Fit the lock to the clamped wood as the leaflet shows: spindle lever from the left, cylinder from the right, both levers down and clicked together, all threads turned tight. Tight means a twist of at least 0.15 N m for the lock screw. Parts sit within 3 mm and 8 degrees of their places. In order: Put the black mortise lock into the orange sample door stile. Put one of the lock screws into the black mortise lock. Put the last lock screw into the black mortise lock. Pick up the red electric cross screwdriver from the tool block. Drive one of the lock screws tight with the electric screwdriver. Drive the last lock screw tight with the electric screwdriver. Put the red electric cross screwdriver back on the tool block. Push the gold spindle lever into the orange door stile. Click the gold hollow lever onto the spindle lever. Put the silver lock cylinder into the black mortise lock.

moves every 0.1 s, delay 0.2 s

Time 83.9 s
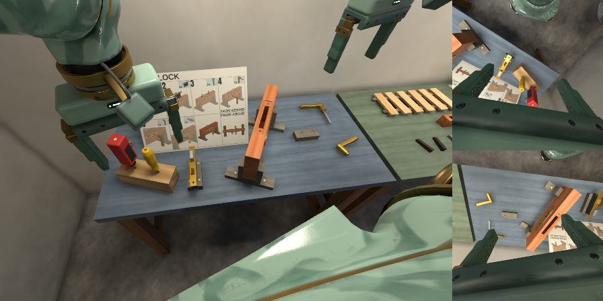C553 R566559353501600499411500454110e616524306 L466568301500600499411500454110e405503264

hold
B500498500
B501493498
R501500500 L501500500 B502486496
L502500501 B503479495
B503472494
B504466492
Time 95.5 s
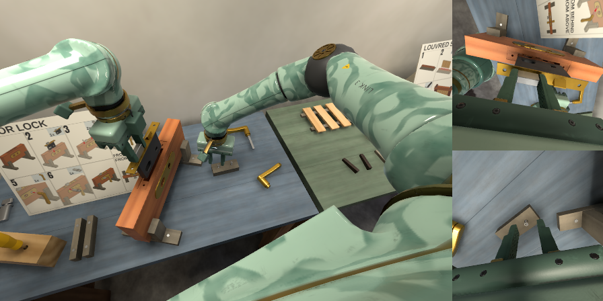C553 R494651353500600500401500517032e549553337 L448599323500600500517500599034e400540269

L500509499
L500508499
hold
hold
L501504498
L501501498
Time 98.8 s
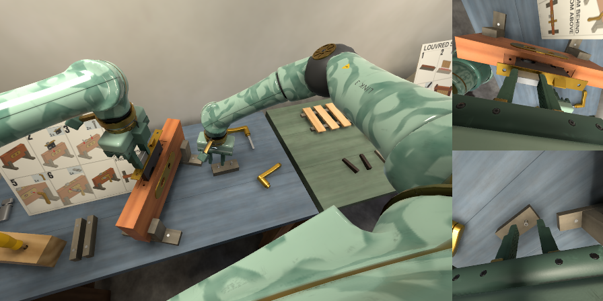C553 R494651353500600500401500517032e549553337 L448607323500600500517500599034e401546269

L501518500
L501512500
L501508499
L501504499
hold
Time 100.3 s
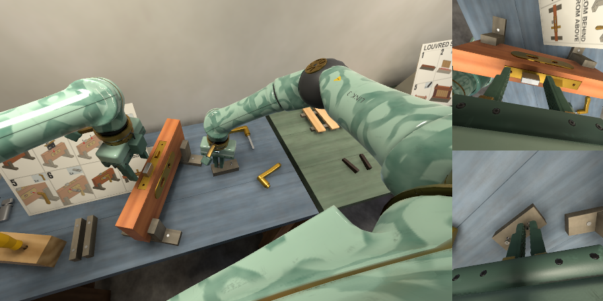C553 R496659354501600499401501517008e547559335 L442612321500600500517500599058e396549265

L445484479499498500505
L445486478
L445489478499499500504
L444492478500499500500
L444494479500498500500
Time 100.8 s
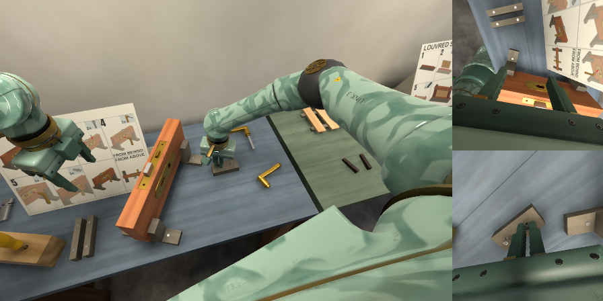C553 R495659355500600499401501517008e547559336 L414604310500600500514500599068e380544247

L444498478
L445501479
L445504479500499501500
L445506479500498501503
L445508478
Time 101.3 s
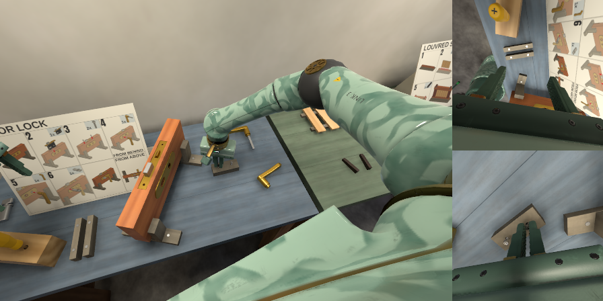C553 R495659355501600499401501517008e548559336 L383602299501600500512500599072e371543228

L446509479500498501500
L448510480
L452509481500499501500
L465506486
L478503492500499500500
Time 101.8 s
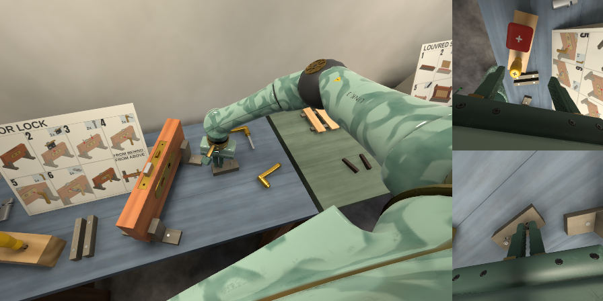C553 R495659355501600499401501517008e548559336 L354606288501600500510500600075e369546217

L490502497
L498501499
L501500500500500501500
hold
R501501500
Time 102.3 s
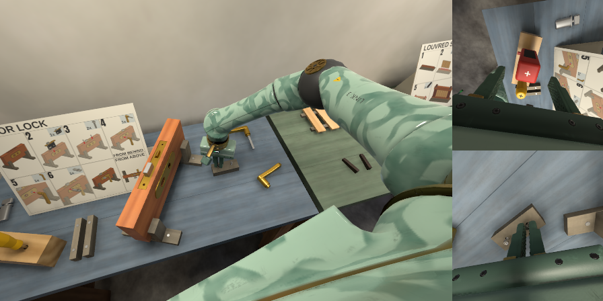C553 R495659355501600499401501517008e548559336 L343608283501600500508500600075e369547216

R501494500 L500499500
R499485499
R491473498
R482465496
R473458495e485473504
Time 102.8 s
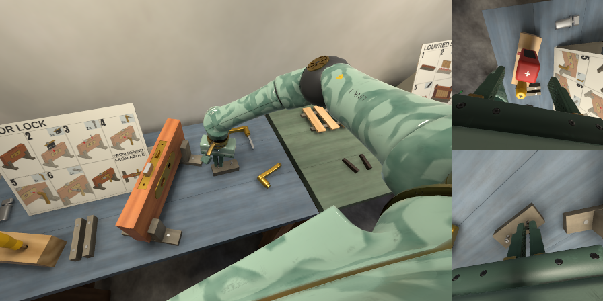C553 R496657354501600499401501517008e548557336 L343608283500600500508500600075e369547216

R467454494
R464452494
R464452493
R465453493
R464453493
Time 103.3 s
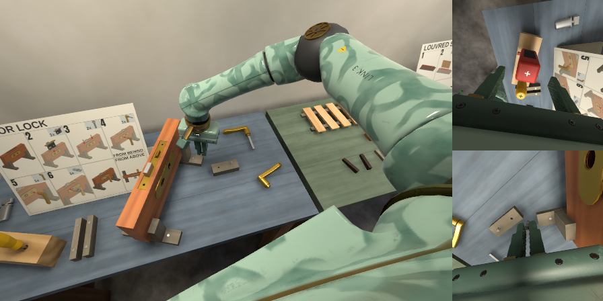C553 R481634352501600499402501517008e541544338 L343608283500600500508500600075e369547216

R464453493
R465457494
R469477494
R473499495
R481513496
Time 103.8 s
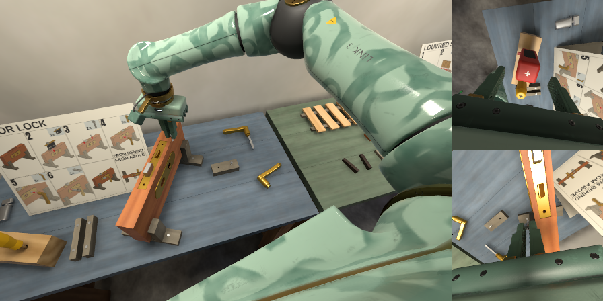C553 R461609349501600499402501517008e527532334 L343608283500600500508500600075e369547216

R489515498
R496510499
hold
R501501500500500500500
R501500500
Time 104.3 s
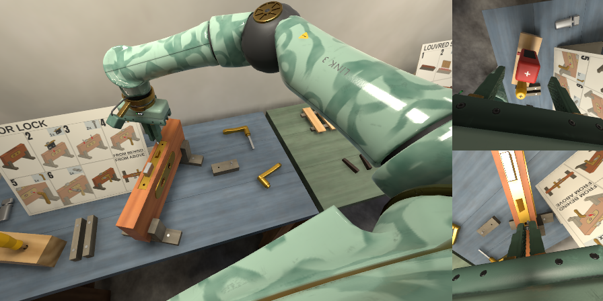C553 R452612348501600499402501517008e518536330 L343608283500600500508500600075e369547216

R501500500
R503499503
R506499505501500500500
R505503505
R504509503
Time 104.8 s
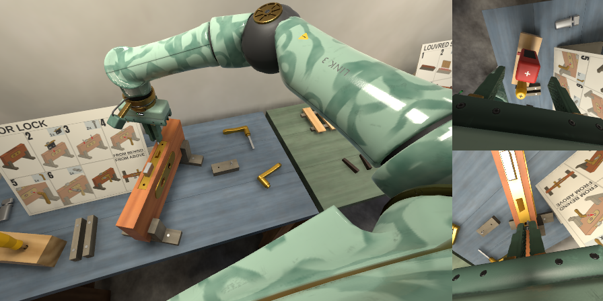C553 R452612348501600499401501517008e518536331 L343608283500600500508500600075e369547216

R502511501
R501510500
R500508500
R500507500
hold
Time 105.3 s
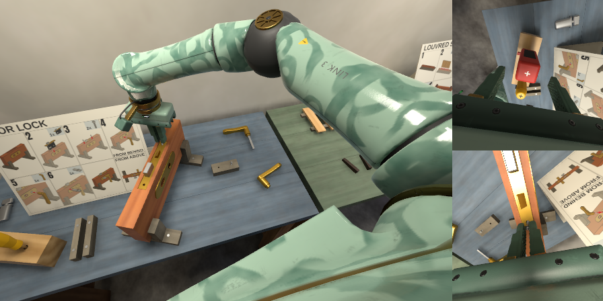C553 R454616350501600500401501517008e519539331 L343608283500600500508500600075e369547216

R501501499
hold
hold
R501501499500500499512
hold
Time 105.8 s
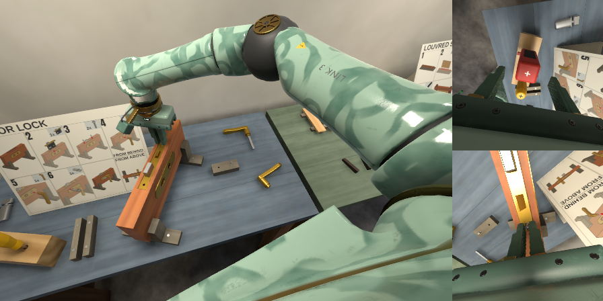C553 R454618350501600500402501517008e519540331 L343608283500600500508500600075e369547216

R501500500500500500500
hold
R501494500
R500487499e501489501
R505477500500500500510e507480503
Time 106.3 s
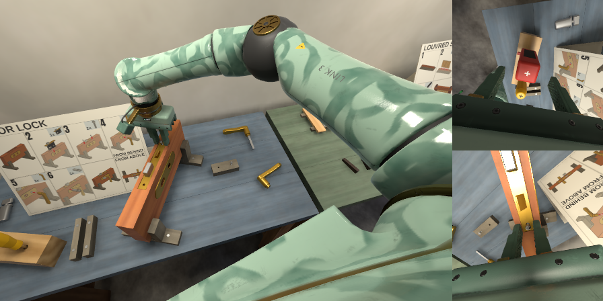C553 R454619350501600500402501517020e518540331 L343608283500600500508500600075e369547216

R514467502
R525475504500500500503
R536501505
R542524507500500500500
R544536507
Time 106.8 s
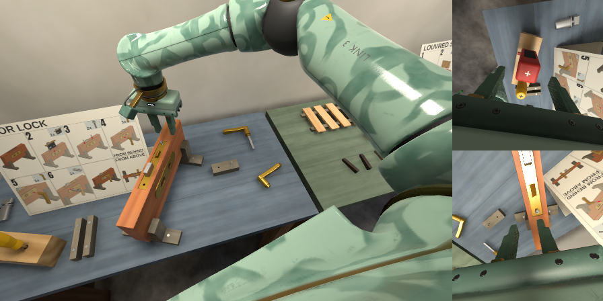C553 R461608351501600501401501517032e525531334 L343608283500600500508500600075e369547216

R544540507
R543540507501500499500
R543541506
R543541506
R543540506
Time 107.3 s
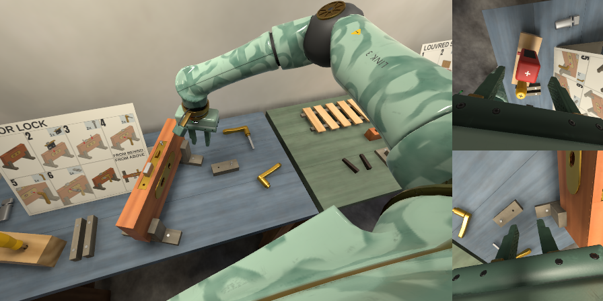C553 R483625354501600501402501517032e544538339 L343608283500600500508500600075e369547216

R541538506
R534531505
R524521504
R513511502501500500500
R505504500e502499500
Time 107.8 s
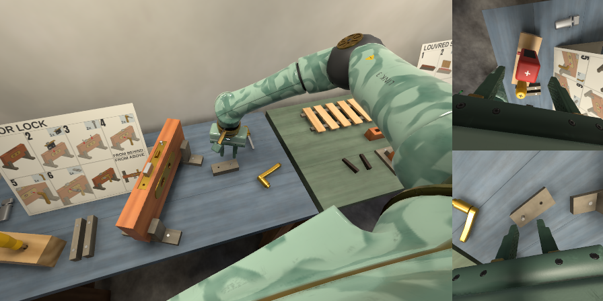C553 R505647357502600500401502517032e558549338 L343608283500600500508500600075e369547216

Re499497501
hold
hold
R500505500500500500495
R500512500500500500490
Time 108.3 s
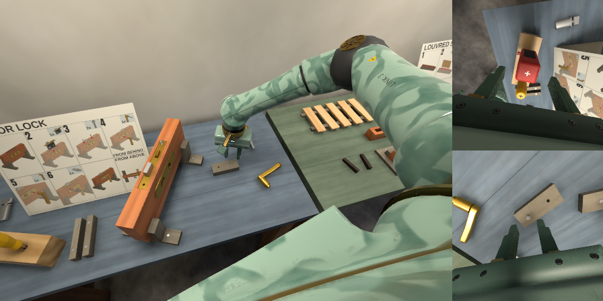C553 R508649357502600501401501517032e560550338 L343608283500600500508500600075e369547216

R499519499
R499522499
R500519499
R500512500500500501500
R500505500
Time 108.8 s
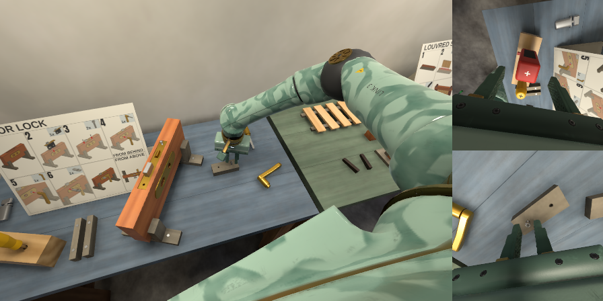C553 R507658357502600501401502517022e558555337 L343608283500600500508500600075e369547216

hold
R501500500
R501500500500500500478
hold
hold
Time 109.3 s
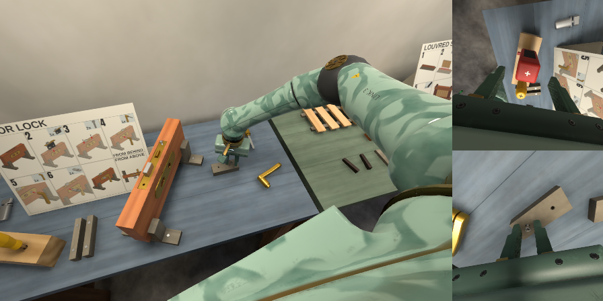C553 R507660357501600501401501517022e557558336 L343608283500600500508500600075e369547216

hold
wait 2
R500491500
R499483498
R492475490
R483470481
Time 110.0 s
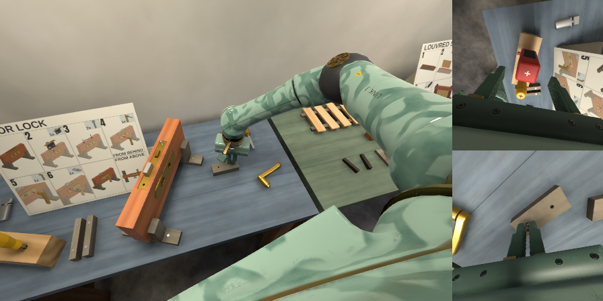C553 R507657357501600501401501517008e557557336 L343608283500600500508500600075e369547216

R475466472e489475505
R470464466
R469463464
R469463463
R468463463
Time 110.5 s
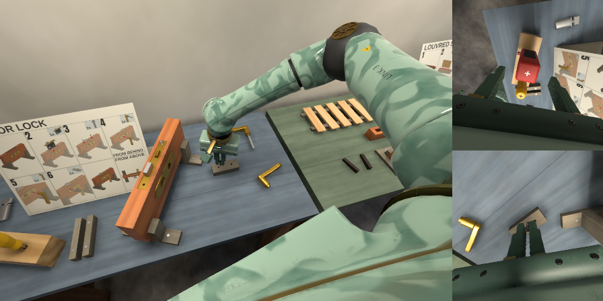C553 R496640344501600502402501517008e555545339 L343608283500600500508500600075e369546216

R468464463
R469464463
R469463463499500500500
R469463463
R468465464
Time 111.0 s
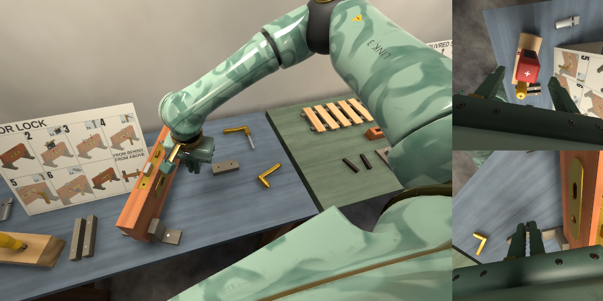C553 R479621325501600502402501518008e541532338 L343608283500600500508500600075e369546216

R465471469499499499500
R462479477
R459497493499500500500
R461513508
R471517512
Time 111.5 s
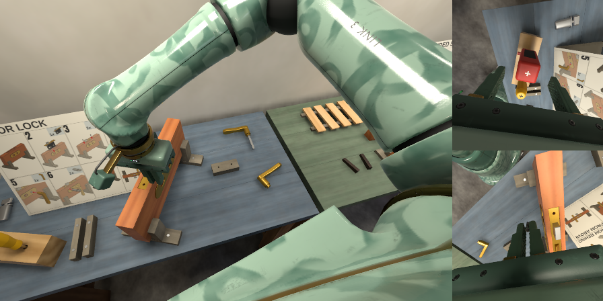C553 R459606311502600501401502517008e522522331 L343608283500600500508500600075e369547216

R482512510
R492506506
R498502502
hold
hold
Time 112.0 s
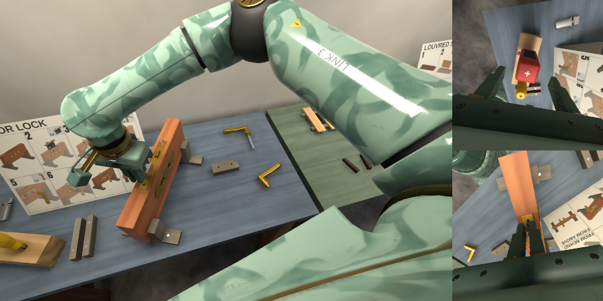C553 R448612315502600501402502517008e512529327 L343608283500600500508500600075e369547216

hold
R501503502
R501505504500500501500
R501508503
R501510501
R500510500
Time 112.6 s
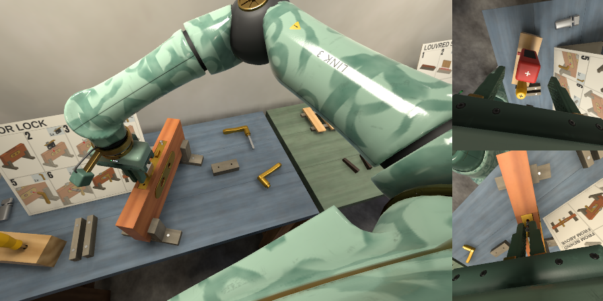C553 R448613316502600501401502517008e512531327 L343608283500600500508500600075e369547216

R500508499
R501507500
R501506500
R500504500
hold
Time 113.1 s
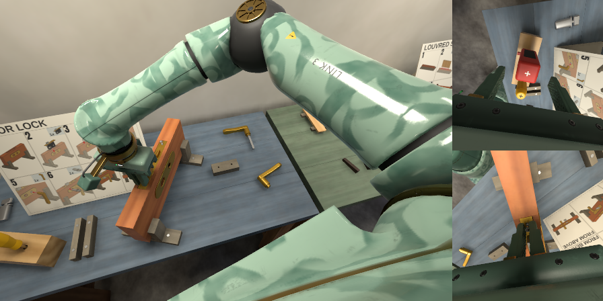C553 R448618316501600501401501517008e512534327 L343608283500600500508500600075e369547216

hold
R501500500500500500512 L501505500500500500490
R501498500 L502512500500500500487
R501491500 L502520500
R503483499500497500504 L502525500e502508502
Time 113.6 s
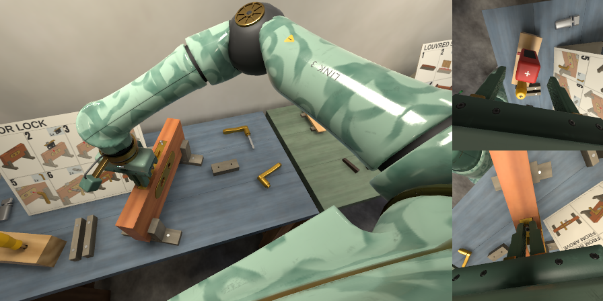C553 R448619316501600501401501517010e512535327 L343609283500600500508500600065e369547216

R515479495499485498500 L501526500e502507504
R527477491498472497505 L501524500
R535478490498463497500 L501519500
R539481491497460497504 L501513500500501501460
R539483494496459496500 L500506499500501501460
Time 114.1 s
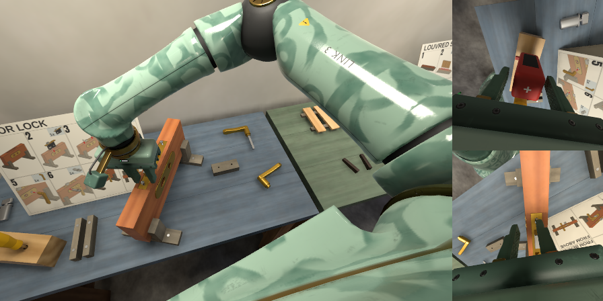C553 R454611314503600500400503495029e517529330 L343622283501600500508500600062e370551218

R538483496496459496506 L500501499500500500460
R538484498495458497500 L500500499500500500490
R538485500495458498505 L501500500500500500490
R538486503495459498500 L501500500500500500490
R538487505494459498504
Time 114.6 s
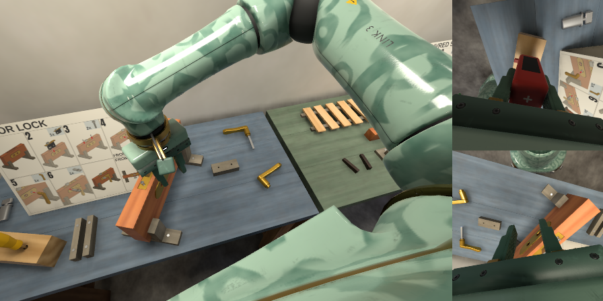C553 R474602311510599497431505427039e533527336 L343625283500600500509500600042e371553219

R537488507494459498500
R537489509494459499500
R537491511493459499500e537510501
R536492513492459499500e539513500
R536494515491459500500
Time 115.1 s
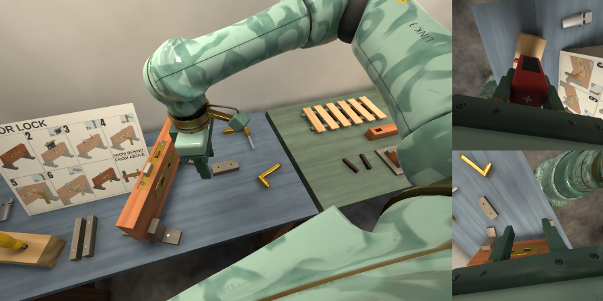C553 R494595314515599495501495400048e553528339 L343625283500600500509500600042e370553219

R535495517490460501500
R534497520489460502500
R534499522488461503500
R532501524488461504500
R530503526487462505500
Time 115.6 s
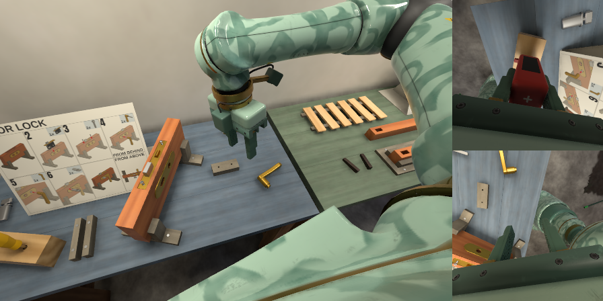C553 R513591322518598489569480431048e574535336 L343625283500600500509500600042e370553218

R527506529486462507500
R525508531486463509500
R522511534485464511500
R518512535486467512500
R512511529489476510500
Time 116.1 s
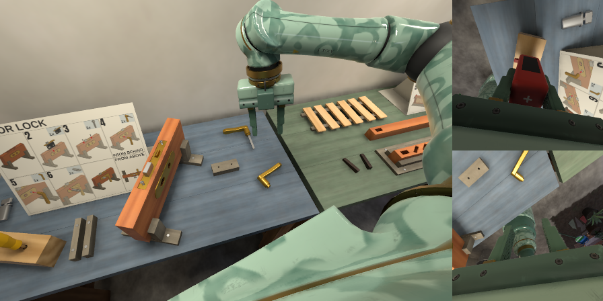C553 R528593336518596477598481499048e588543331 L343625283500600500509500600042e370553218

R506509519493485507500
R502505509497492503500
R500501503 L500500499
R499499500501500500500
hold
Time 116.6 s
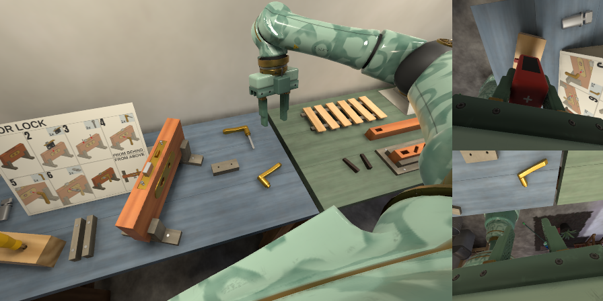C553 R534598349515592465592500540048e587549331 L343625283500600500509500600042e370553218

L500498500
L500492500
L500483500
L500473499
L501467499
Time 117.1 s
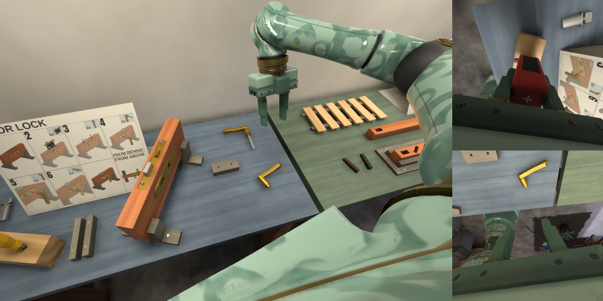C553 R534598349515593465592500540048e587549331 L344624283500600500509500600042e370552218

L501465500
L501466501
L506468505
R501500500 L514471511
L528476521e501488514
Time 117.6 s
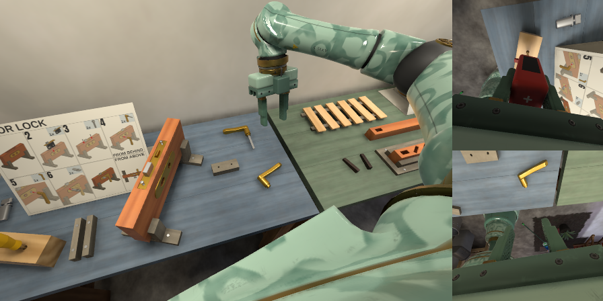C553 R534598349515593465592500540048e587549331 L344608283500600500509500600042e369546216

L540481531500501500500
L545483535501501500500
L546484535501501499500
L546484535
L545484535500501500500
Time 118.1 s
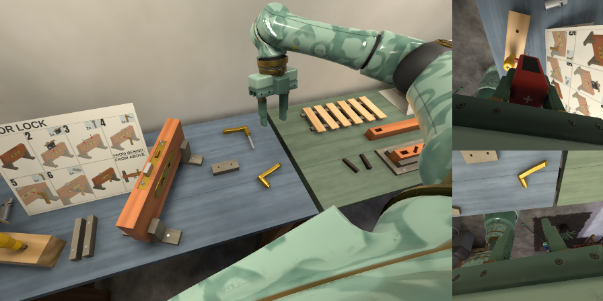C553 R534599350515593465592500540048e586549331 L359597296500600500510500599042e370542224

L546483535500502500500
L546483534
L546483534501501500500
L545483534501501500500
L545483535501501499500
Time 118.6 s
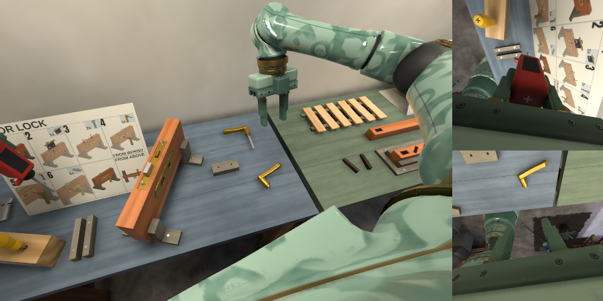C553 R534599349515593465592500540048e587549331 L384589315501600500512500599042e377538243

L546484535
L546484534501501500500
L545483534
L545483534501502500500
L546484533
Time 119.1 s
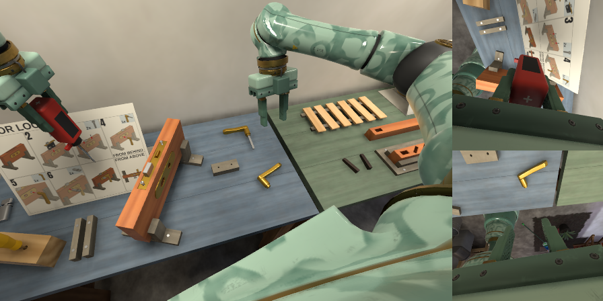C553 R534599350515593466592500540048e587549331 L406581332501600501513499599042e393532263

L549486527501501500500
L551487519501501500500
L551491504e526490508
L548495492501501500500
L535497489
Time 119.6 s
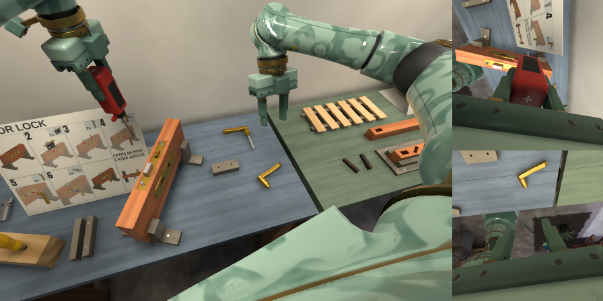C553 R534599349515593465592500540048e586549330 L434573350501600501516499599042e419528278

L522498491
L511499495
hold
hold
hold
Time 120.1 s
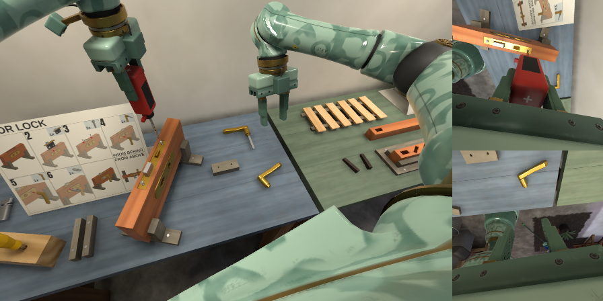C553 R534598349515593465592500540048e586549331 L451572346501600502517498599042e422525279

hold
hold
L499498499
hold
R500499499
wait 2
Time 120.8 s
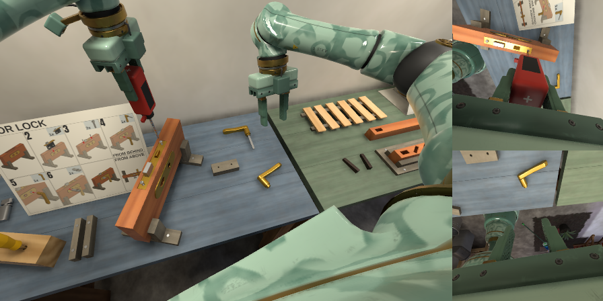C553 R534598349515593465592500540048e587549331 L451572346501600502517498599042e422525279

L502501501499500501500
L504503503498500501500
L504507503
L502509501500500501500
L500509499500500501500
L500507499
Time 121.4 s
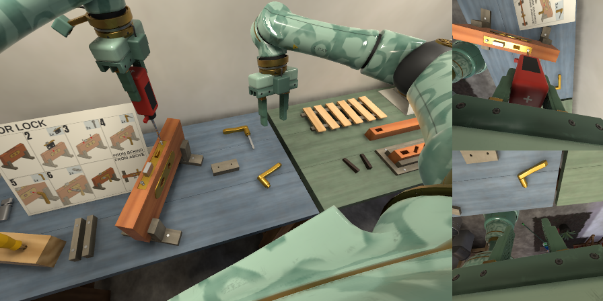C553 R534598349515593465592500540048e586549330 L452574347500600500517500599042e425526280

L500505499
L500506499
L500507500
L499508500
hold
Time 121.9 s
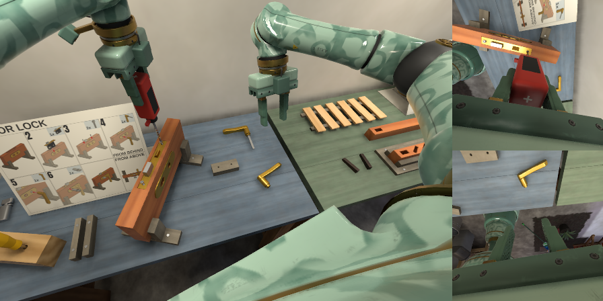C553 R534598350515593466592500540048e586549331 L452576348499600501517500599042e425528281

hold
L500508500
hold
L500509500
hold
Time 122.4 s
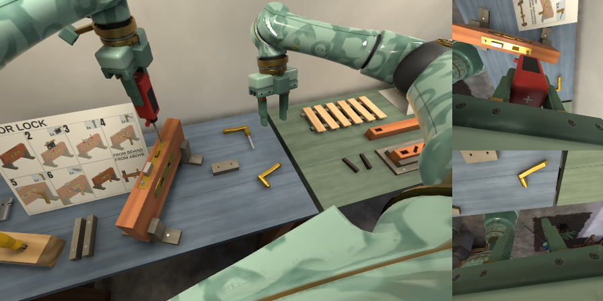C553 R534598350515593466592500540048e586549331 L452577348499600500516500599042e425528281

hold
L500510500
hold
hold
L500510500
